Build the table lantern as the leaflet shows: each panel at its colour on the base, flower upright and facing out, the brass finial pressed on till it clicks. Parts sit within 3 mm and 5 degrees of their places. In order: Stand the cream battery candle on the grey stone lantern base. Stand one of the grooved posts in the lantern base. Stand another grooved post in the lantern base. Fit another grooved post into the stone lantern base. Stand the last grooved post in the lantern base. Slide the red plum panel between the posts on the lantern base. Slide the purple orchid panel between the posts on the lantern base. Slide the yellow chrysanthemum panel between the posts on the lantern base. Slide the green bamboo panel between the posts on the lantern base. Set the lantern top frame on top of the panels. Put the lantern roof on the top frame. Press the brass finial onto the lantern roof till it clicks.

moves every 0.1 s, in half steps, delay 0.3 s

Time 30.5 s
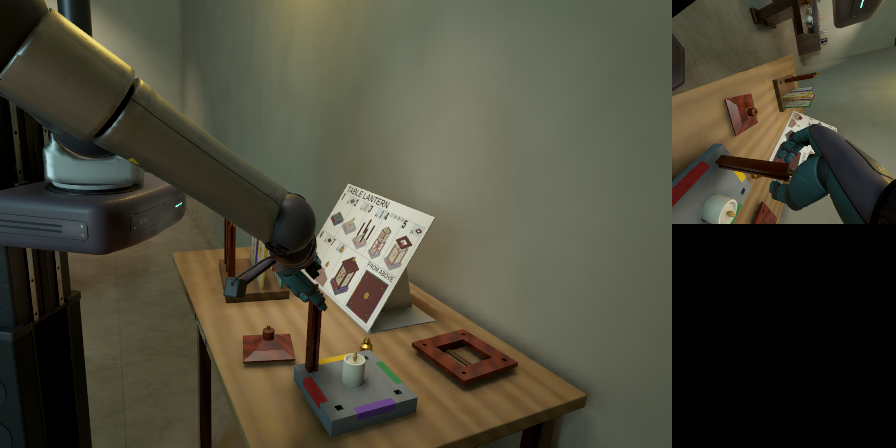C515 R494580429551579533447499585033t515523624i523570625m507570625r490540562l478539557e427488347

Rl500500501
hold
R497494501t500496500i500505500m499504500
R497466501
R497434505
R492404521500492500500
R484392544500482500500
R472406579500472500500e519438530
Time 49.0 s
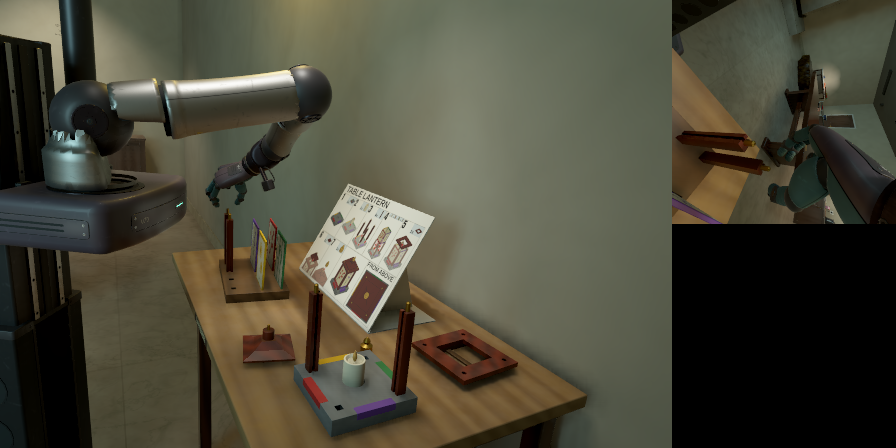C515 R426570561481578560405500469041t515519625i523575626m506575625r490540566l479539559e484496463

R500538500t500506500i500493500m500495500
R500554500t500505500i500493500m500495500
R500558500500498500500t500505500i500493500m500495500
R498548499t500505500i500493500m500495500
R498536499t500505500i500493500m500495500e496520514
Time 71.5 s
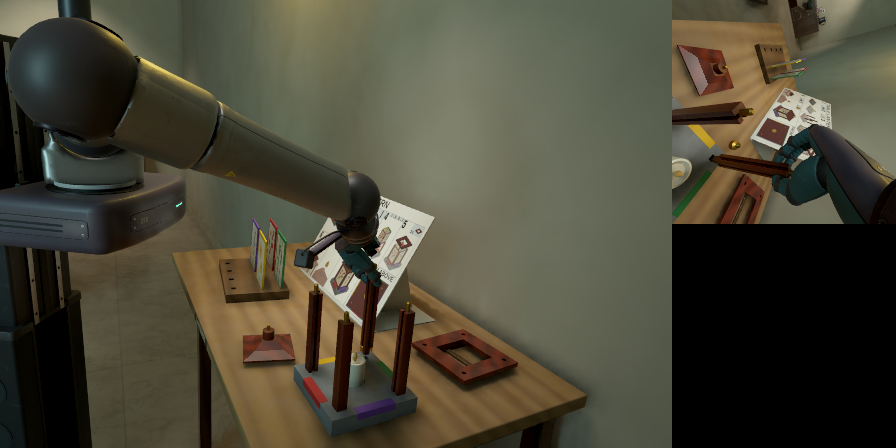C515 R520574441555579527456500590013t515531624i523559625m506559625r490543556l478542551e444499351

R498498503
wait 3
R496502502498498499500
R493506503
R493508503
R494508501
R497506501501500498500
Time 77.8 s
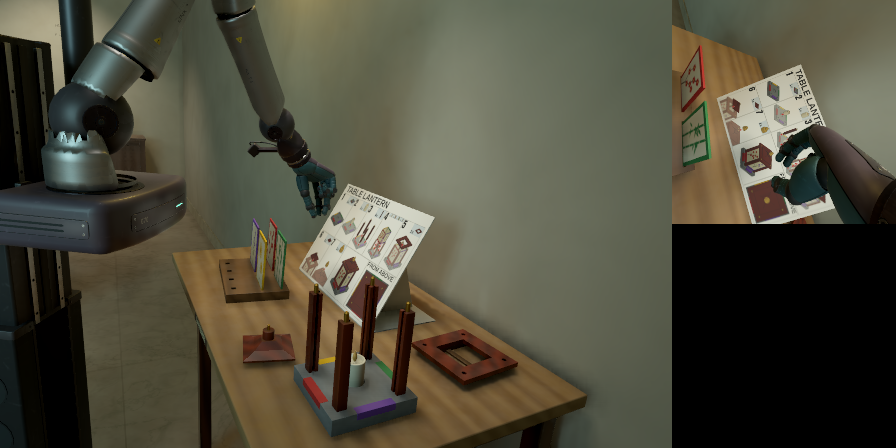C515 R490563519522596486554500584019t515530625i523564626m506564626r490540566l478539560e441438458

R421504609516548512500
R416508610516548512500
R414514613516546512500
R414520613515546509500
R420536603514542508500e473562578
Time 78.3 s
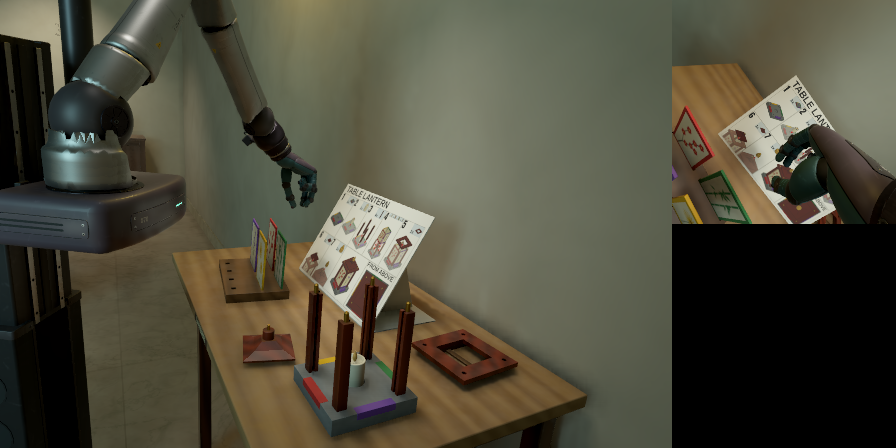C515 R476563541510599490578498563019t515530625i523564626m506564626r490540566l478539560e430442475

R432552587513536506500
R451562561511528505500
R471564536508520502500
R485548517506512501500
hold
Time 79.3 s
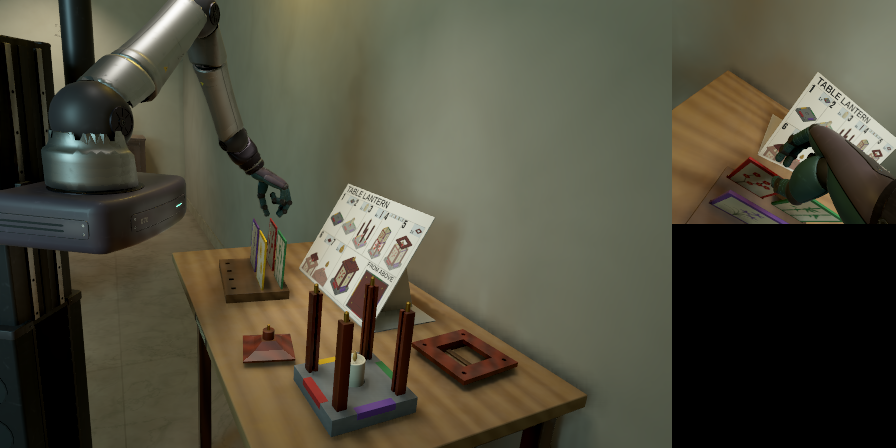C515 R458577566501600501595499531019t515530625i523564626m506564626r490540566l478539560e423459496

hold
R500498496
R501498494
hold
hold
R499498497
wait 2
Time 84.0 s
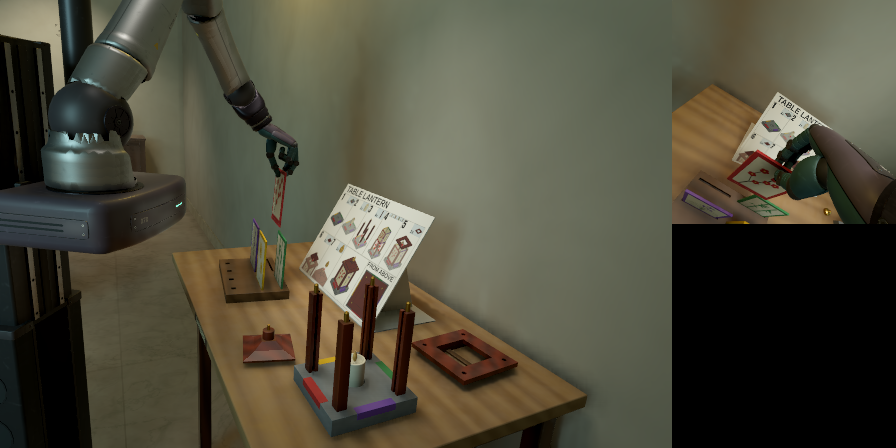C515 R465546552501600501595498532000t514539623i523553625m506554624r490543556l478542551e425438472

R558476357500496500500
R554476355500496500500
R553476354
R549476356499496497500
R546476357499496497500
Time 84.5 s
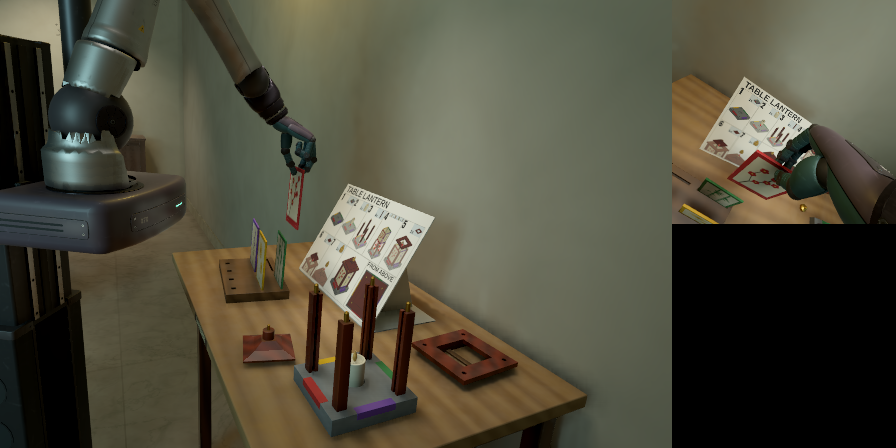C515 R477541528503600501594497535000t514539623i523553625m506554624r490543556l478542551e422430454

R543476355499496497500
R538478359501496498500
R528482390
R516488428
R508492460
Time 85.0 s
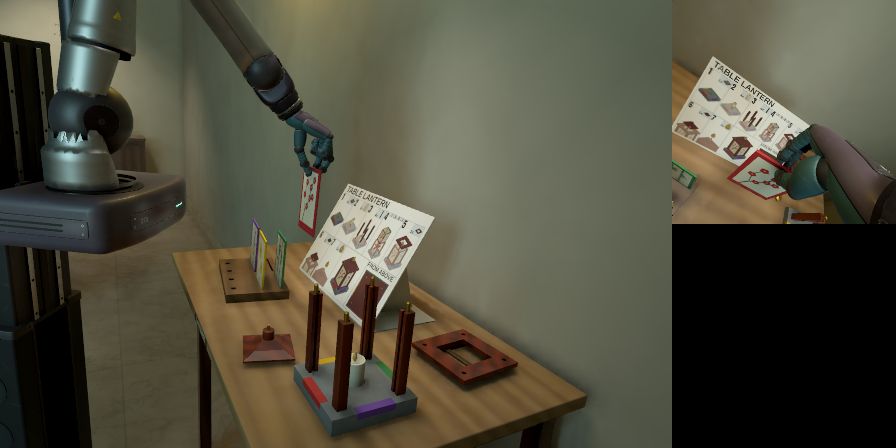C515 R488536498503600501593497538000t514539623i523553625m506554624r490543556l478542551e416425438

R504496474
R504496479
R502496478
R502496478
R502496478501498498500
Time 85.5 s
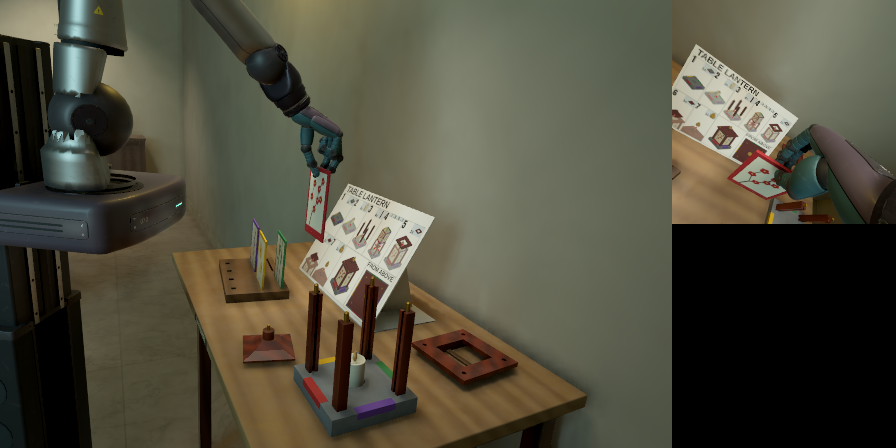C515 R492534483504600502592496539000t514539623i523553625m506554624r490543556l478542551e411424431

R502496478
R502496478
R504494479t501510497i499493497m500497499
R504496479
R503496480
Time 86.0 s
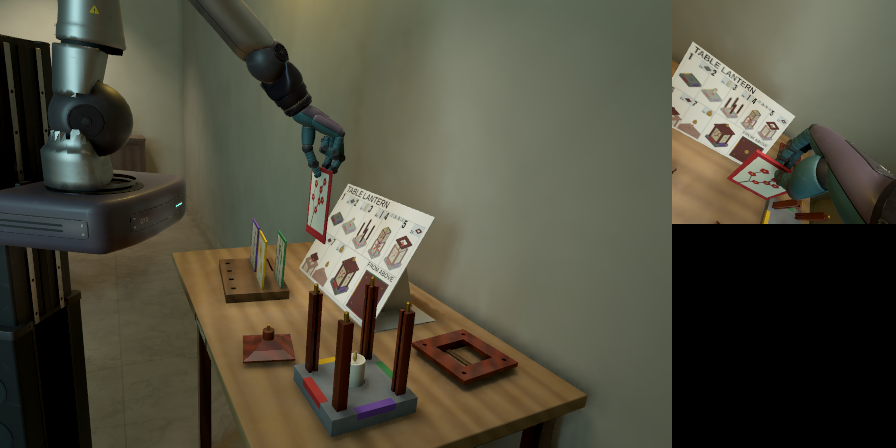C515 R493533479504600502592495539000t514539623i523553625m506554624r490543556l478542551e410424430

R502498478
R502496478e499500486
R502496478e501500479
R502496478499498502500e504502474
R501496475e503502472
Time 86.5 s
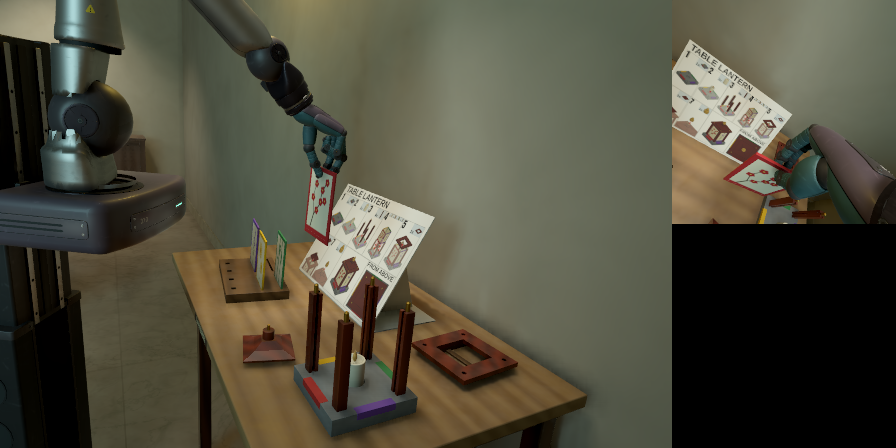C515 R494533475504600502592495540000t514539624i524552625m506554625r490543556l478542551e409424429

R502494473500498500500e503502469
R503492472e500500469
R502494473e498500473
R501494475
R502494478
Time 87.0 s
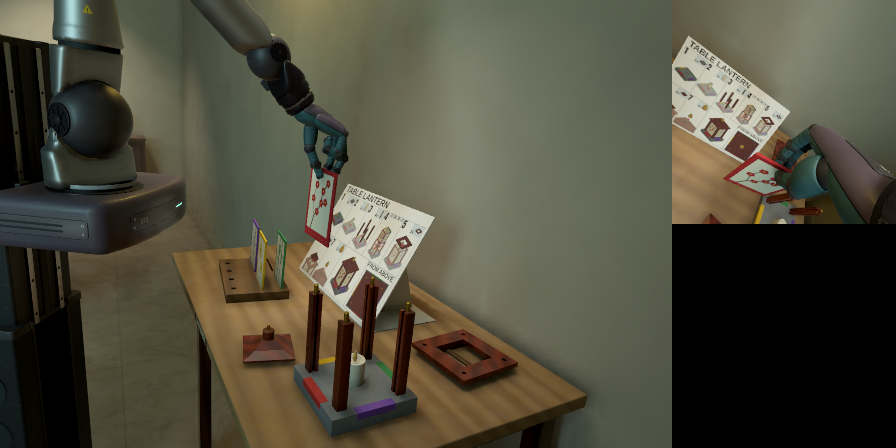C515 R494533472504600501592496540000t514539624i524552625m506554625r490543556l478542551e409424426

R502496478
R503496476
R503496476
R501496475
R500496477
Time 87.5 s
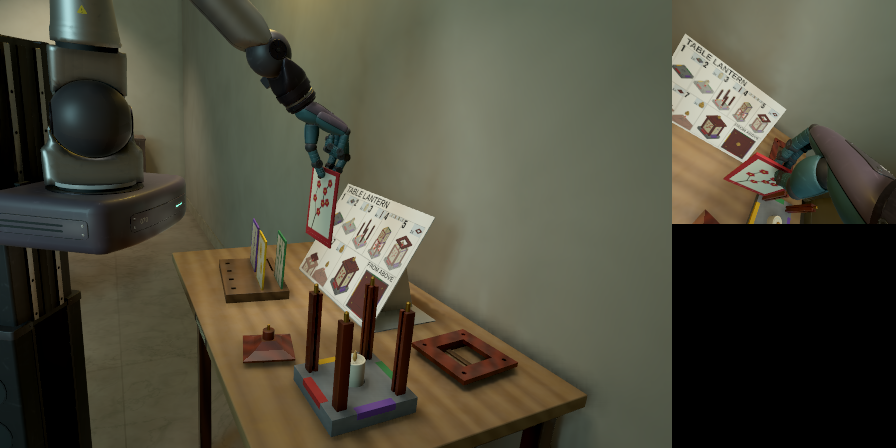C515 R495531467504600502591496540000t514539624i524552625m506554625r490543556l478542551e409424421

R500496477
R502494466501498498500e502508452
R507490431t503511496i498495498m500495498e497520402
R511484391501496498500e490540348
R515480361e480564311
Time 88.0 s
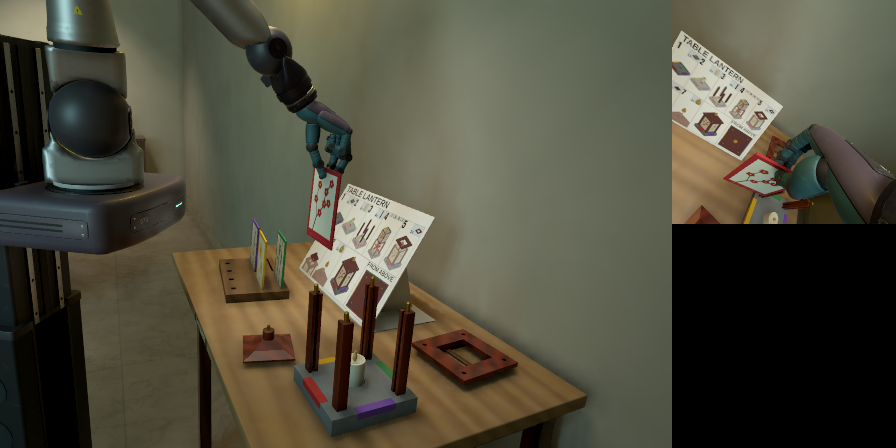C515 R496531463504600502591496541000t514539624i524552625m506554625r490543556l478542551e409425417

R516480348501496498500e472590295
R516486345e468616297
R515498350e467634310
R514518363498498499500e474646333
R511536387498498499500e485648361
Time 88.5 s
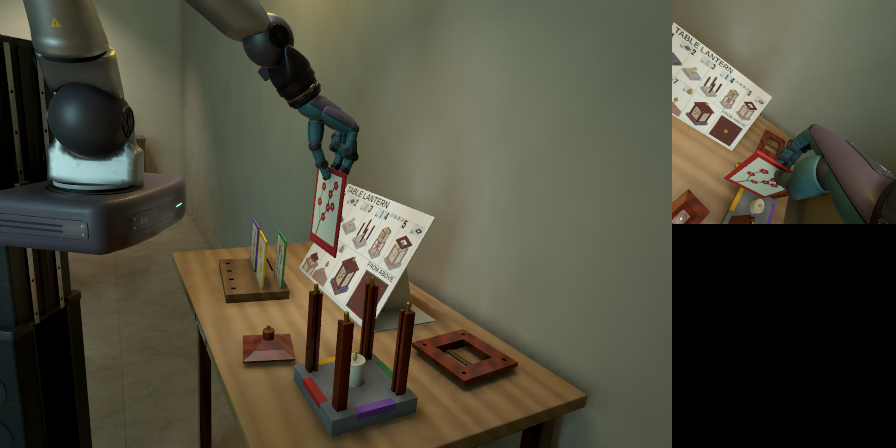C515 R498529447504600503591495542000t514539624i523553625m506554625r490543556l478542551e407433390

R507552424e499626398
R505552458500498500500e506592433
R501538484e509552466
Re507524485
hold
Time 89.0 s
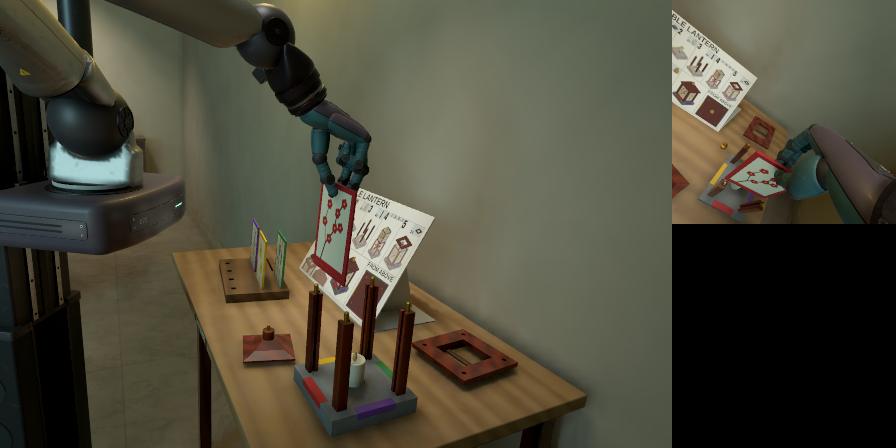C515 R502532419505600503590494544000t515539624i523553625m506554625r490543556l478542551e402460358

hold
R499500502
hold
R499500502498502499500
R499498502498504496500
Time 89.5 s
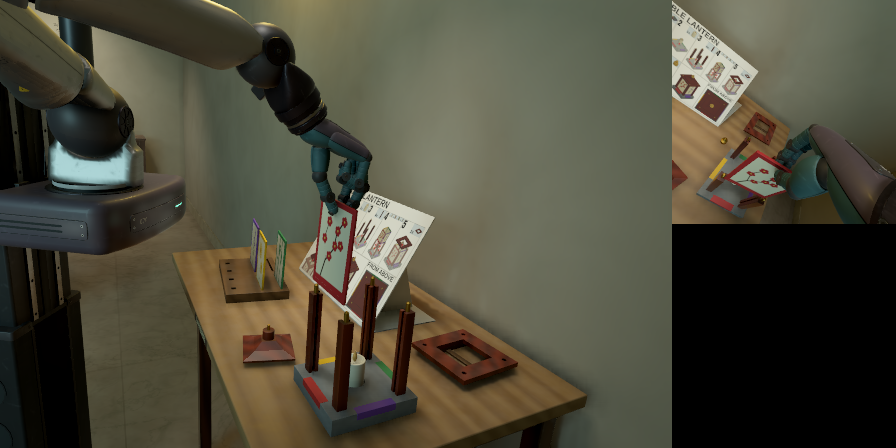C515 R502536417505600503589494545000t515539624i523553625m506554625r490543556l478542551e404467353

R496498502497508493500
R496498502498510492500
R495500504498510492500
R495504504
R498506503
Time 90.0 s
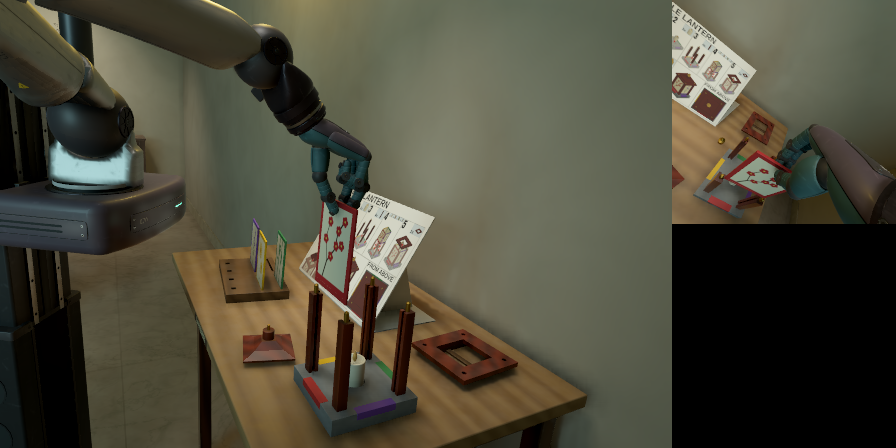C515 R502536417507600502590493543000t515539624i523553625m506554625r490543556l478542551e403465354

R499506502501502498500
Rt501510497
hold
hold
hold
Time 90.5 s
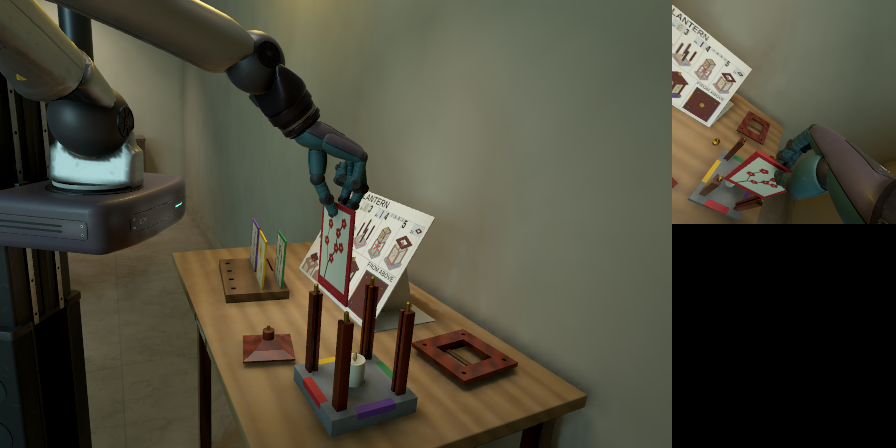C515 R502537417510599501591490539000t515539624i523553625m506554625r490543556l478542551e402460357

hold
hold
R497500505
hold
hold
hold
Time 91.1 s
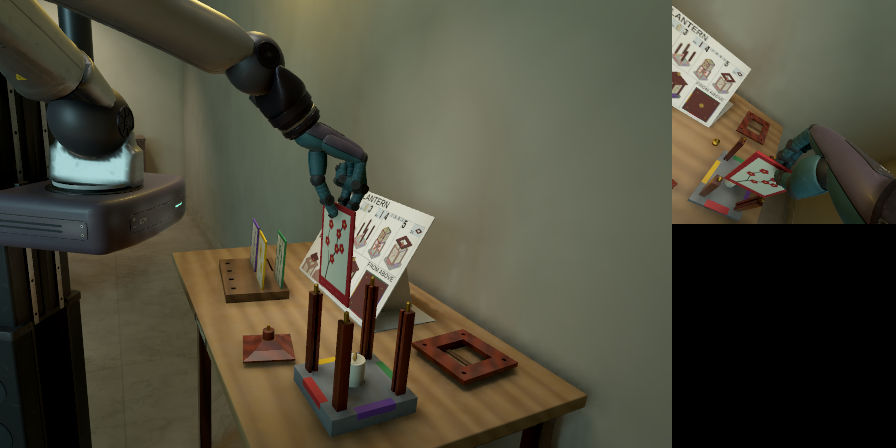C515 R502538417511599501592490539000t514539624i523553625m506554625r490543556l478542551e402460357

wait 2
R498500499499500502500
R498502499499502502500
R498506499
R498510499
R497512501
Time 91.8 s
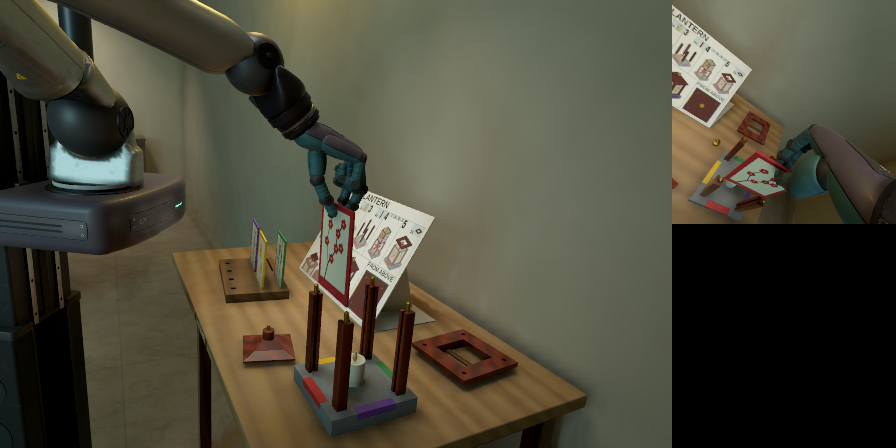C515 R502538417510599501592490539000t514539624i523553625m506554625r490543556l478542551e402460358

R497514501
R497514501
R497514501
hold
R499504502
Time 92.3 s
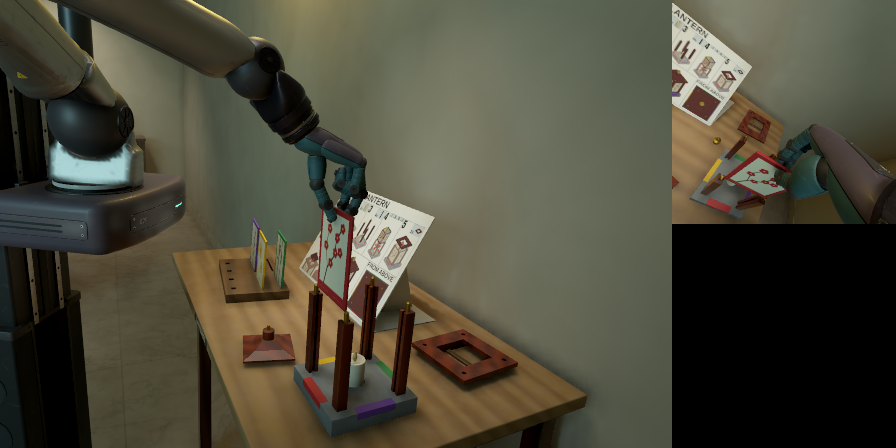C515 R502540417510600501592491538000t514539624i523553625m506554625r490543556l478542551e403459358

hold
hold
hold
hold
R497500501
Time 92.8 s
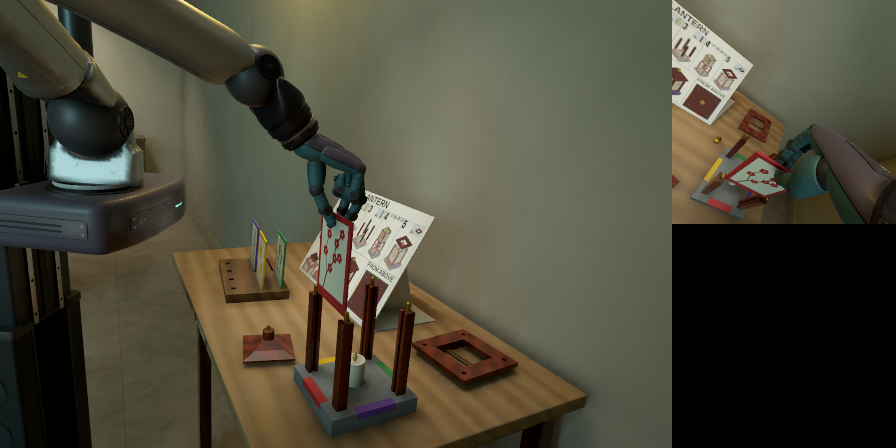C515 R502542417510600501592491538000t514539624i523553625m506554625r490543556l478542551e404459358

R497504501
R497508501i500495498
R499512502
R499514502
R499512502498498499500
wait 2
R497500501500500500500
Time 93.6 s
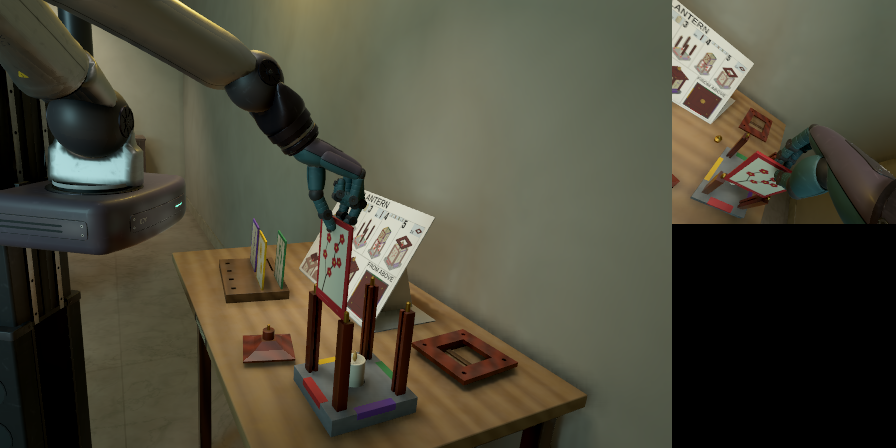C515 R502543417510600501592491538000t514539624i524553625m506554625r490543556l478542551e405459359

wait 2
R499518502e512490507
R500540500t502511496m499494497e525490509
R499566502e542502500
R499584502e550536477
R497594501e548576452
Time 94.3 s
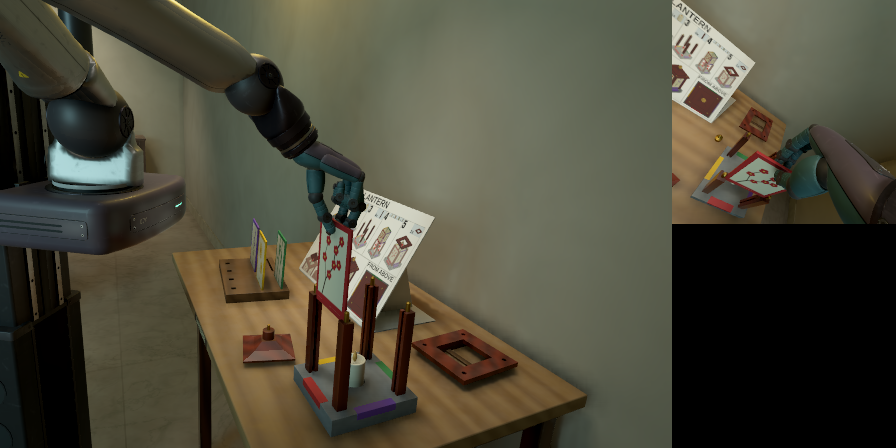C515 R502545417510600500592491539000t514539624i524553625m506554625r490543556l478542551e406459359

R497600501e543610437
R497600501e535628435
R496598502e528632442
R498588503e523620455
R498576503e515604465
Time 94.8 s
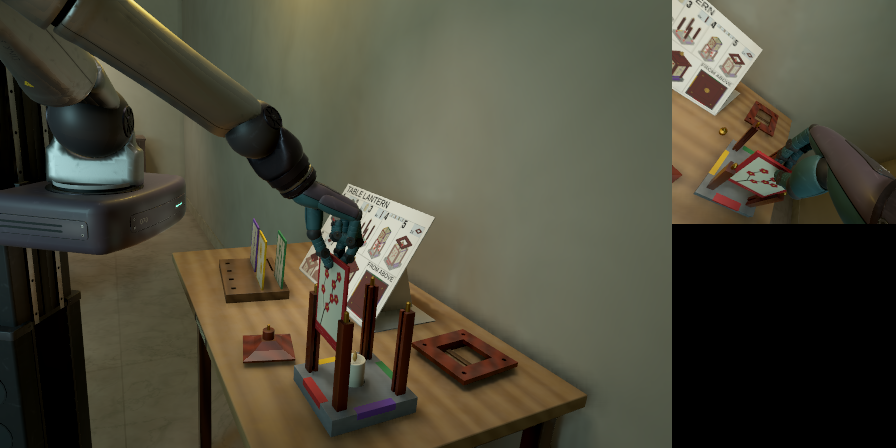C515 R502560417510600501592491539000t514539624i524553625m506554625r490543556l478542551e414467354

R499558502
R497542501
R497524501
hold
hold
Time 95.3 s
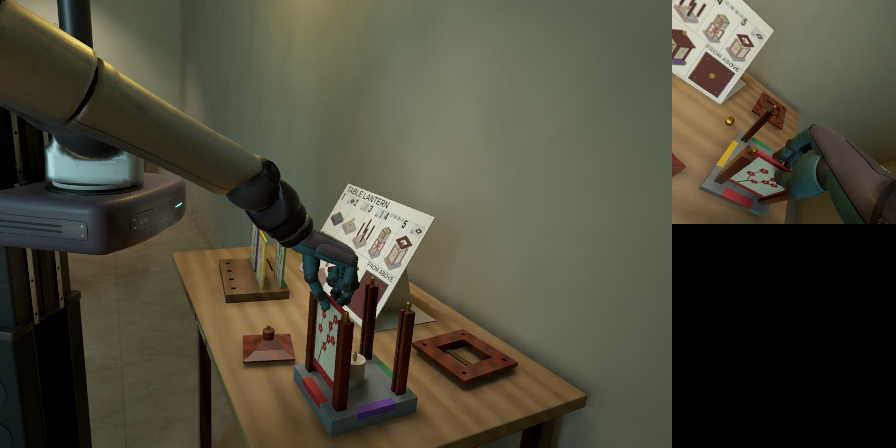C515 R502577417510600501592491538000t514539624i524553625m506554625r490543556l478542551e419489345

hold
Rt502508497i499496498m500496498
R497498501t501503499i500499499m500499499
Rt500499500i500501500m500501500
Rt500497500i500503500m500503500
R499498502t500495500i500505500m500505500
Rt500491500i500510500m500509500r500498504l500498503
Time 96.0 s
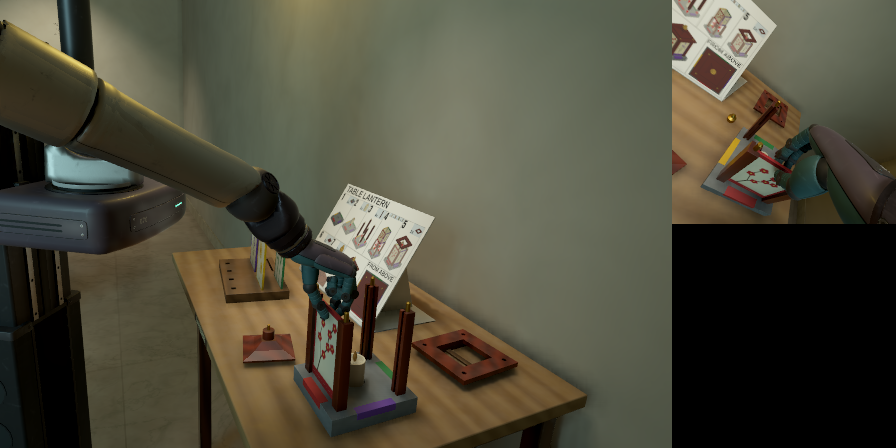C515 R502580417510599501592490538001t515538624i524553625m506555625r490543556l478542551e419493344

Rt500494500i500508500m500507500r500499504l500499503
Rt501497501r500498507l501498506
R497494501l501499503
R499468502r500500504l501498503
R498436508498500499500r500500502l501499503e493426519
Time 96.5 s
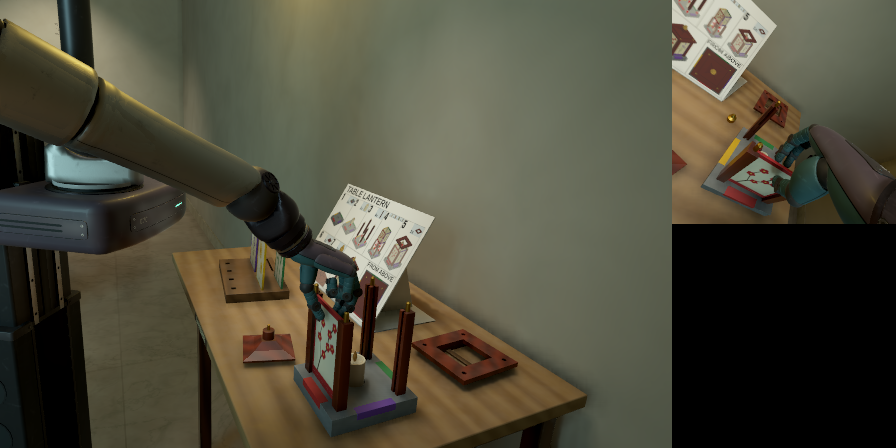C515 R502580417510599501592491538018t514530624i524563625m506563625r490541559l478541553e419492344

R493412534496500500500r500500502e504414528
R487408567494502499500r500500502e524428529
R478426604492502498500l500500501e564460530
R474450630489502498500e608486531
R471474642488502497500e648508546
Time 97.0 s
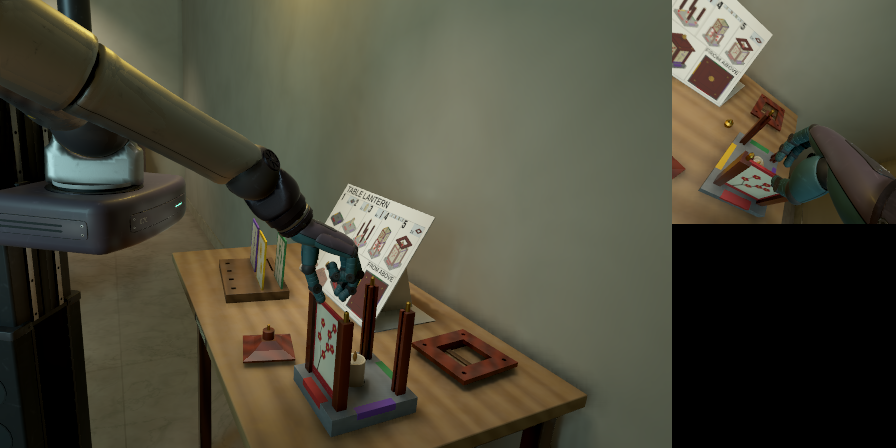C515 R501573418510599500592491538019t515530625i524564625m506564625r490540565l479539558e419484346

R470488648488502497500e676516569
R469496650488502497500e691514599
R468498652488504497500e694510631
R466500651486504496500e686506659
R463502651486504496500e670504682
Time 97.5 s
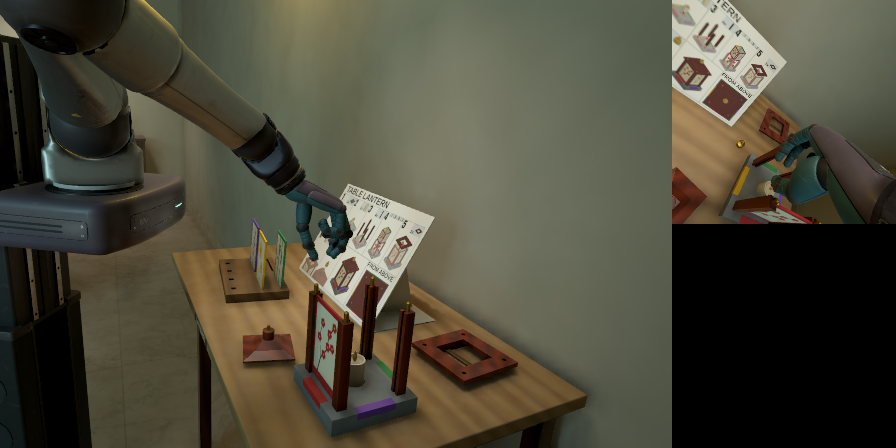C515 R497563441511599493592492538019t515530625i524564625m506564625r490541566l479539559e439480354

R460502649484502495500e646504701
R457502650484502495500e622508714
R454502648484502495500e594510718
R451502648486502496500e568514718
R447502646485502498500e544516710
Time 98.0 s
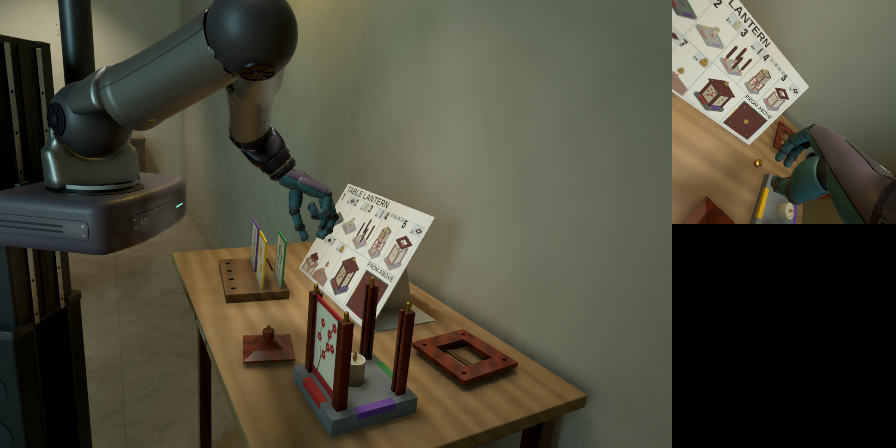C515 R490563473513598483593494536019t515530625i524564625m506564625r490541566l479539559e474482384

R444502644485502498500e523520707
R441502642485502498500e501518700
R437502640486504496500e476498699
R432502637486504496500e454488693
R429500635486502496500e434474683
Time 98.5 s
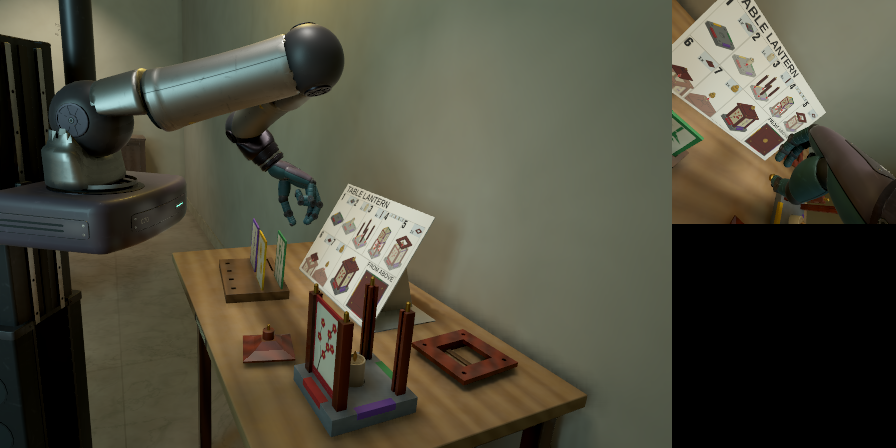C515 R482564498515595474594495535019t515530625i524564625m506564625r490541566l479539559e488484426

R425500633486502496500e424486672
R422500630488502497500e409486662
R418502628488502497500e404498652
R417504627488502497500e390500644
R417510627489502498500e389520634
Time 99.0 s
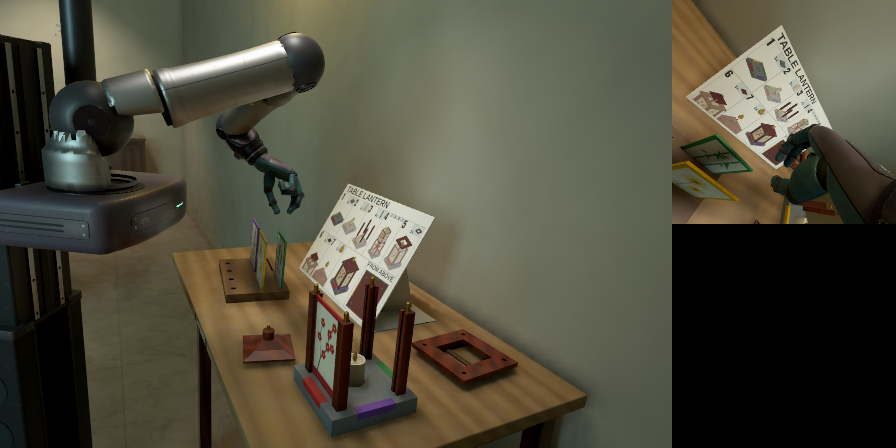C515 R468564527517591462594497533019t515530625i524564625m506564625r490541566l479539559e479483463

R419520624489502498500
R428536609491502499500
R441552588492502498500
R460562557
R476562532497500498500
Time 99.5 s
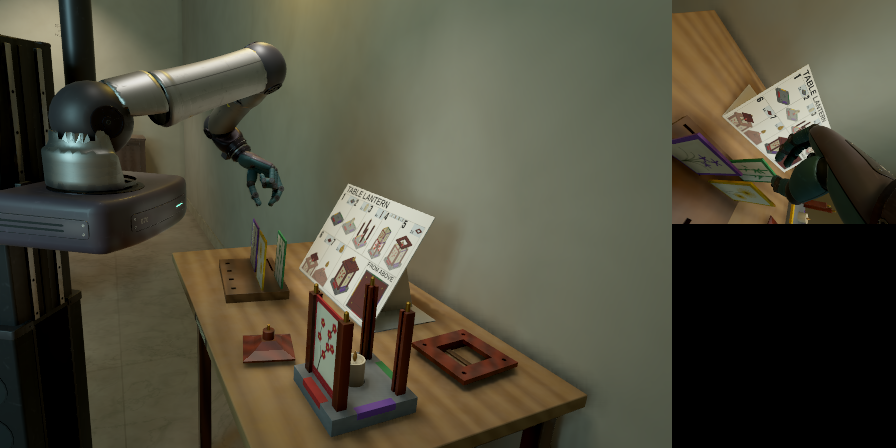C515 R452566552517587454595498532019t515530625i524564625m506564625r490541566l479539559e459484491

R490544513
R495524504
hold
hold
hold
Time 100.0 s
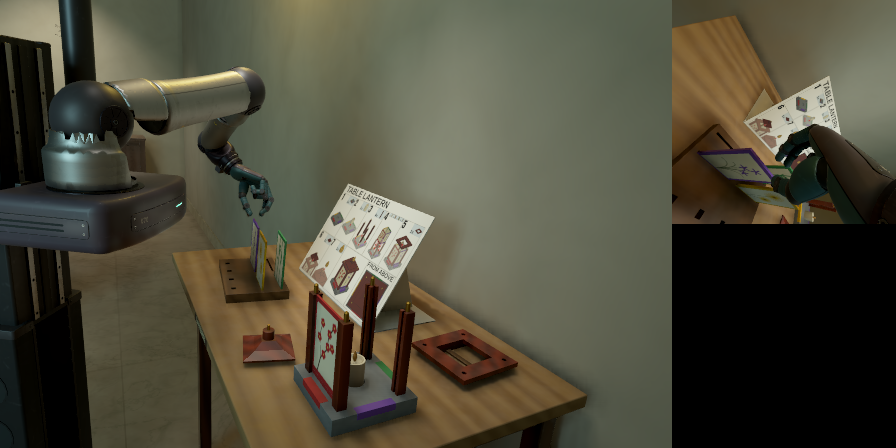C515 R446577562517585451595499531019t515530625i524564625m506564625r490541566l479539559e447496503

R499500497
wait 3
R499498494
hold
R500498496
hold
hold
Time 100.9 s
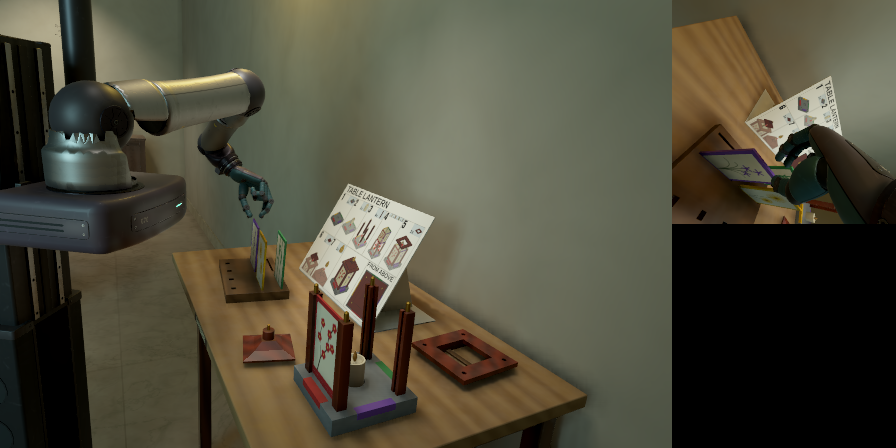C515 R446578562517585451595498531019t515530625i524564625m506564625r490541566l479539559e447497504

R499514497
R502530497
R502540497
R501540498
R498530499
R497522498
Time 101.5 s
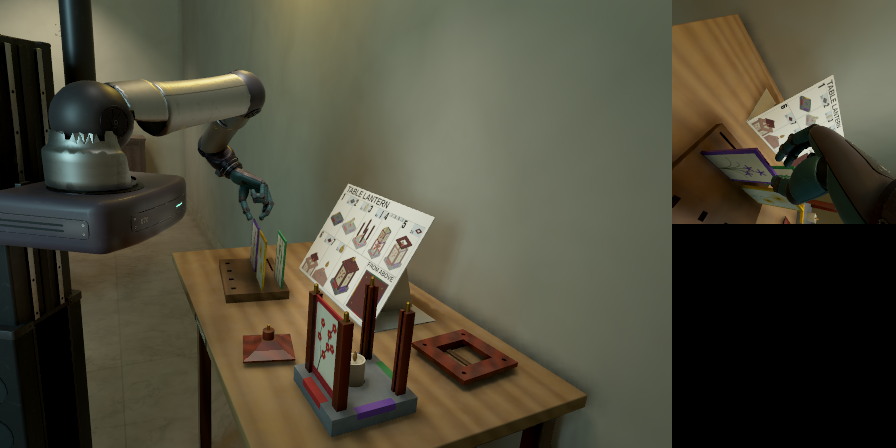C515 R446580562517585451595499531019t515530625i524564625m506564625r490541566l479539559e447498504

hold
R499504497
hold
hold
R499502497t500506500i500497501m500496501
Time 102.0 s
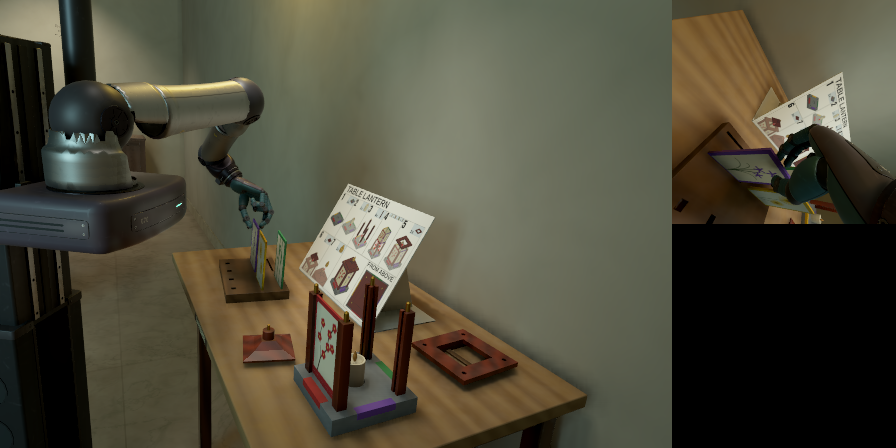C515 R446586562517585451595498531019t515530625i524564625m506564625r490541566l479539559e446501505

R499504497
R499506497t500506500i500496500m500496500
Rt500505500i499494500m500494500
Rt500505500i500494500
Rt500505500i500494500m500495500
Rt500505499i500493499m500494499
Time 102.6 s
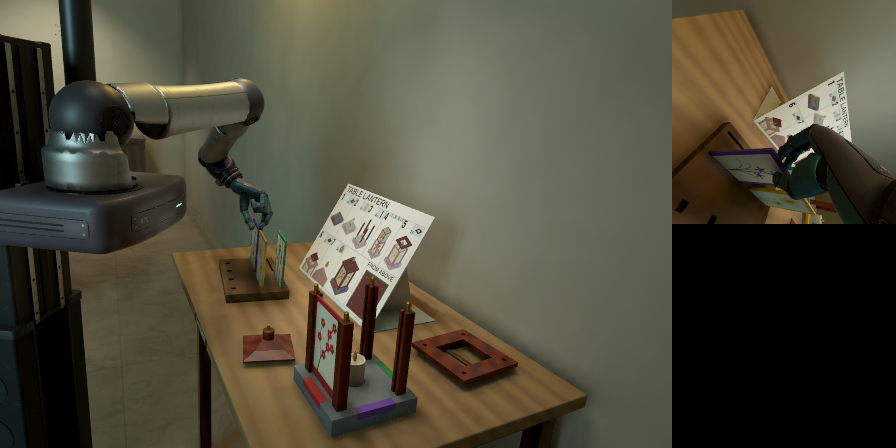C515 R446586562517585451595498531010t515536625i524561626m506560626r490541566l479539559e446502505

Rt500505498i499498499m500497498
Rt501510496i499497498m500496497r500500498l500501498
Rt501516494i498495498m500495497r500500497l501500497
Rt501514495i499494498l501501497
Rr500500497l501501497
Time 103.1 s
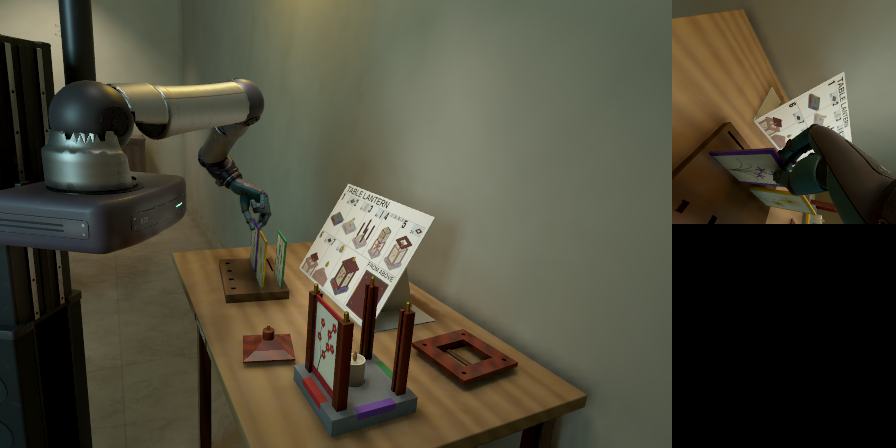C515 R446587562517585451595498531001t515539625i524554626m506555626r490541566l479539559e446502505

R498496499r500500497
R498478499l500500498
R498454499r500500497l500500498
R499422497500494500500
R499398497502488501500r500501497l500501498
R497374498500480500500
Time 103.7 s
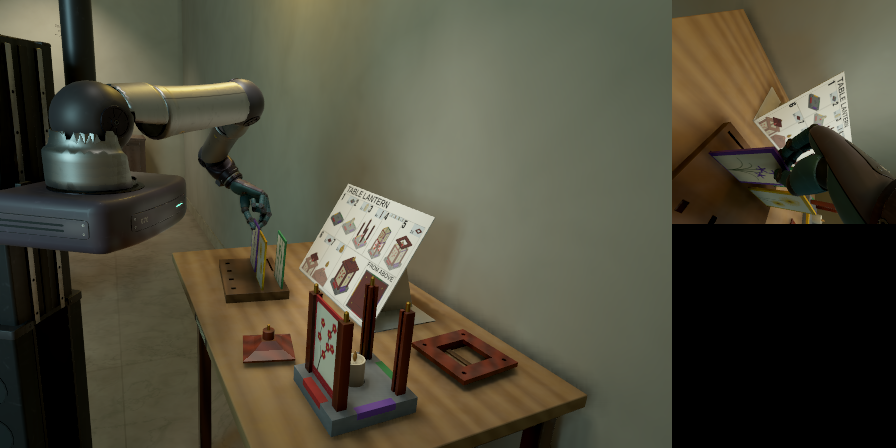C515 R446587562517585451595498531000t515541624i524555626m506555625r490541561l479540555e446502505

R497360493500476500500
R505358477500472500500r500501498l500501499
R514366455500468500500e541398426
R530390420500466500500e560402403
R540416393500464500500e568406382
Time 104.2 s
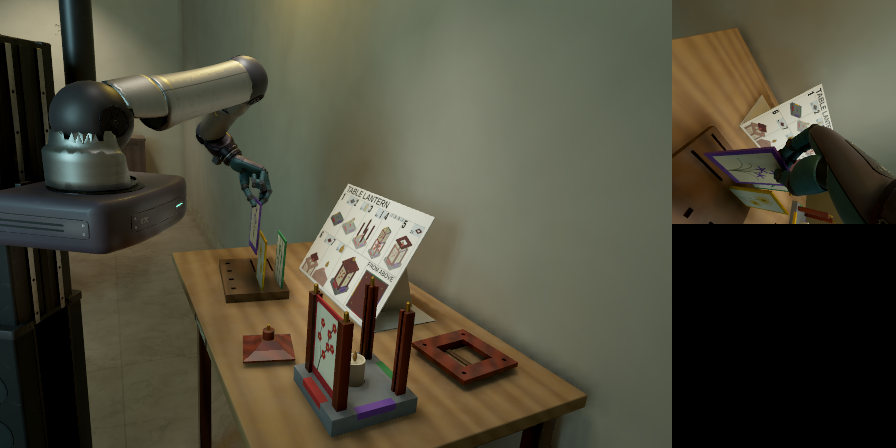C515 R446567562521586453592498539000t515541624i524555626m506555625r490541558l478541552e449488500

R548442372501464498500e570412364
R553460361501464498500
R553470357499462497500
R556476356500460500500
R554478355500460500500e528436313
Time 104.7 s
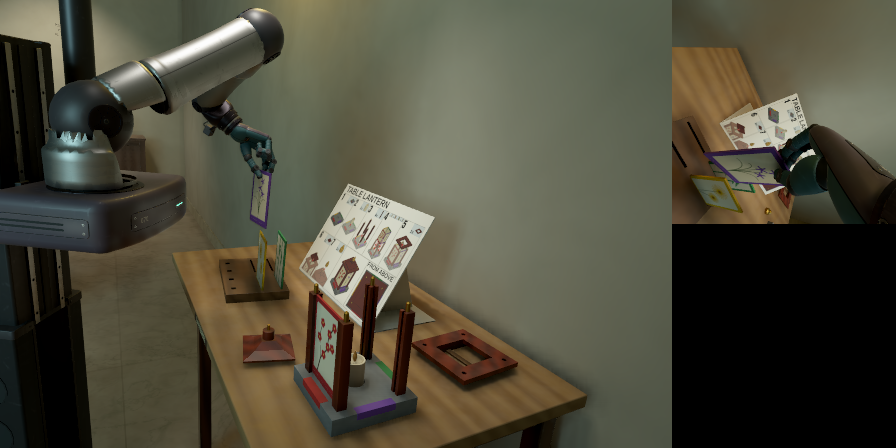C515 R452546548532586460581498559000t515541624i524555626m506555625r490542556l478542551e460468481

R554480355500460500500e516446299
R555480358500460500500e497454291
R553480364500460500500t502513496m499493497r500501500e459444289
R552480370500462500500e435450293
R549482375500464500500e426470297
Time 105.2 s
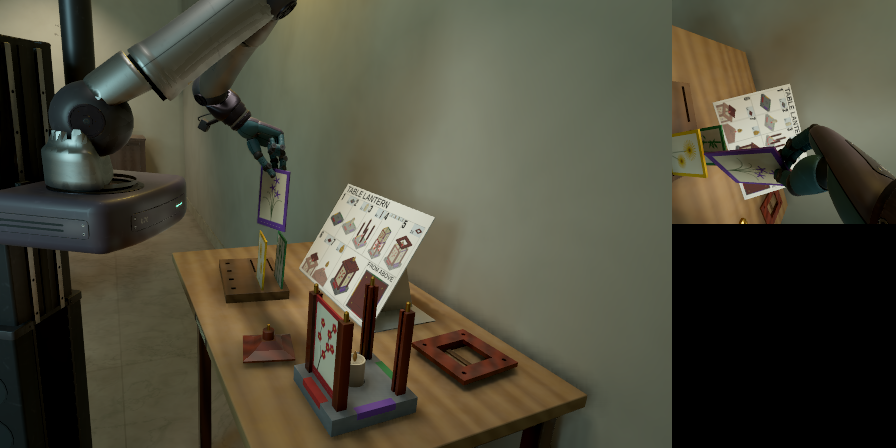C515 R464541521542586470562497578000t515541624i524555626m506555625r490542556l478542551e468454446

R547484378500464500500e426500297
R548484380501464498500e418524294
R550482381501464498500e402538301
R551482383501466498500
R549482387501466498500e359516366
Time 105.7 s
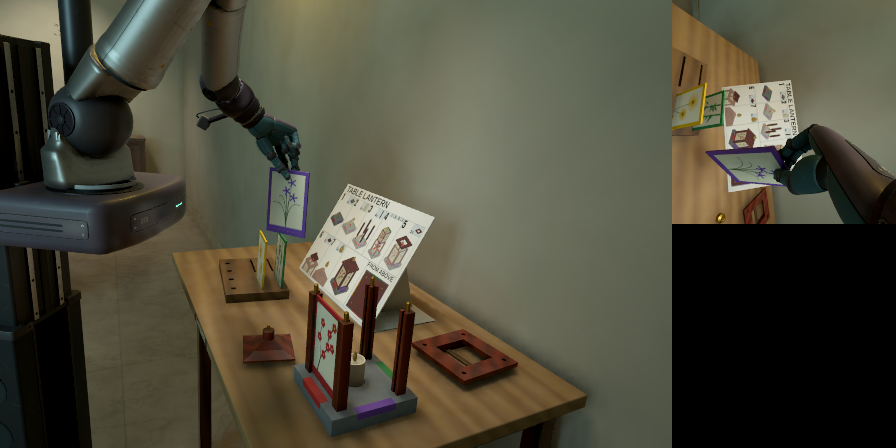C515 R474538499548586481542497591000t516541625i524555626m506555625r490543556l478542551e459447406

R553478399505472496500e330452452
R552470427507482488500e324390553
R536478449505488491500e337356646
R512494465500488500500e379378670
R498506468496488507500
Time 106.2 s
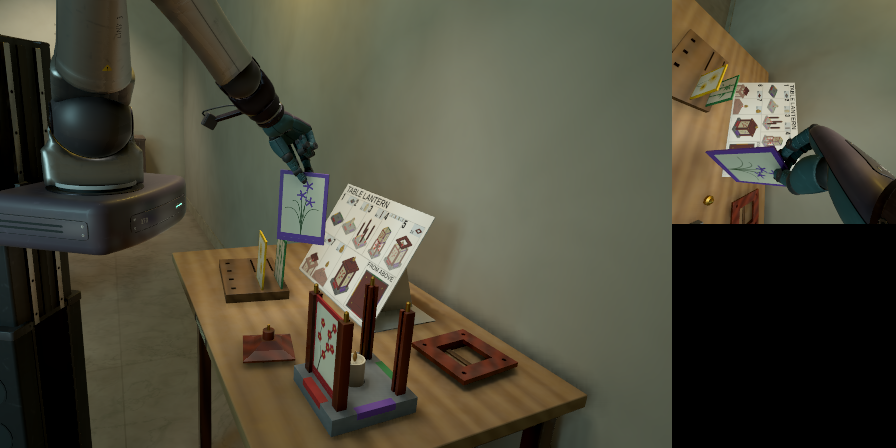C515 R485535475551586494517497599000t516541625i524555626m506555625r490543556l478542551e436450374

R498506468498488508500
R506500468500490504500
R509496470499492502500
R510496473500492500500
R511496474500492500500
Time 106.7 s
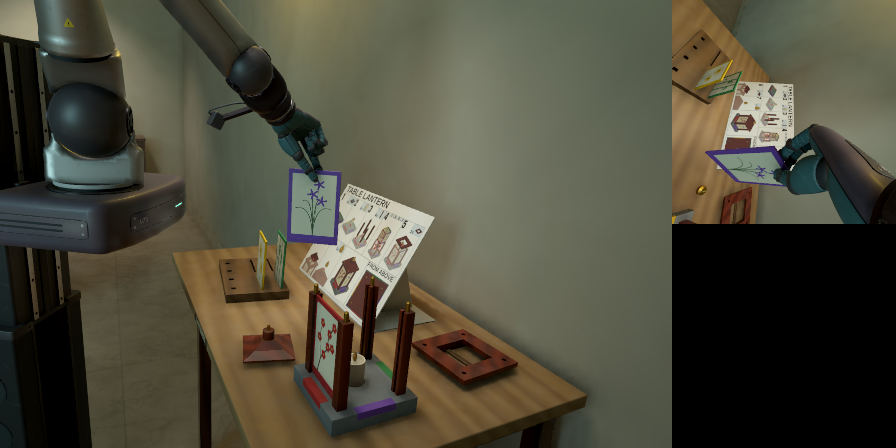C515 R490533468553585499509495599000t516541625i524555626m506555625r490543556l478542551e413430398

R511496474500492500500
R521492454500488500500
R538486423500478500500
R556482391500470500500
R565480368502464501500
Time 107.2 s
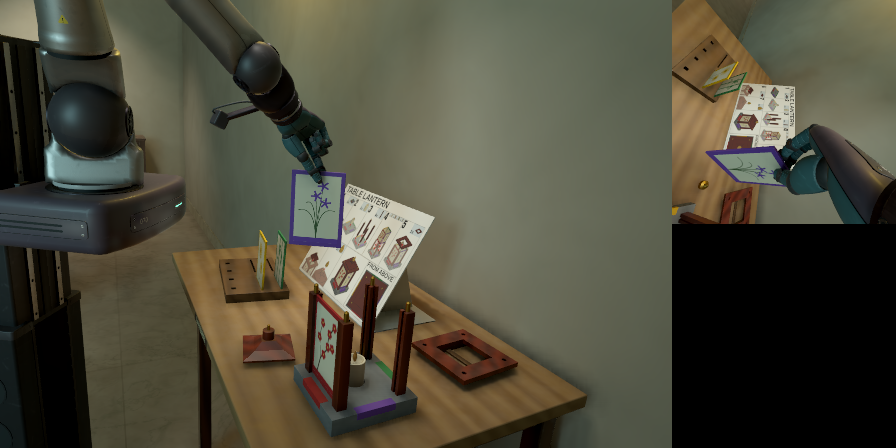C515 R492533462552586503503495600000t516541625i524555626m506555625r490543556l478542551e411429400

R567482361502464501500e548536433
R568484359500464500500
R568486359499466502500
R570492360499466502500
R566506367499470502500
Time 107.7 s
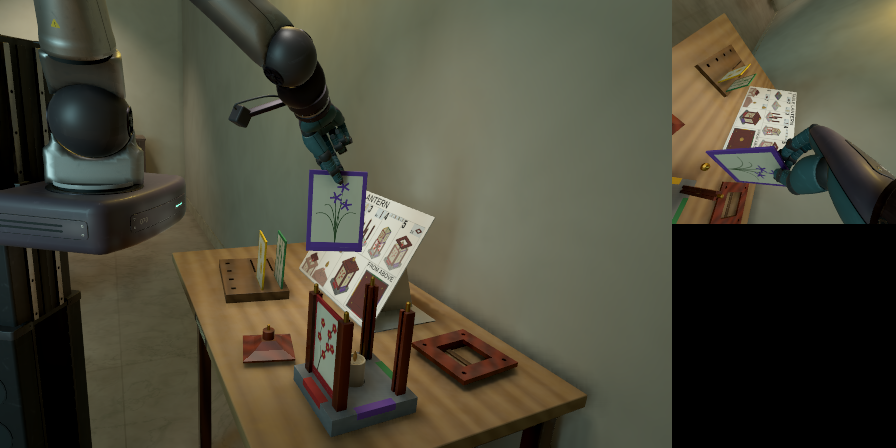C515 R502529444551585513484494599000t516541625i524555626m506555625r490543556l478542551e416432393

R559526381499474502500t502513495i498493497m500495497
R545542408499478502500
R530554441500484500500
R514548469500490500500
R505532489498494499500
